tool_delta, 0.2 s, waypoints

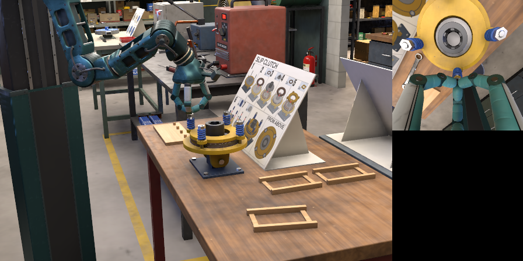R -30 374 1394, -1 100 0, -91 -1 -41, 4, tips 0 -11 136, 9 5 135, -9 5 135. Base. Camera 529, -1 29 96, 100 4 0

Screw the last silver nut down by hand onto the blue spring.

R501499500501500478504t500498501i502501501m498502502 B499500500
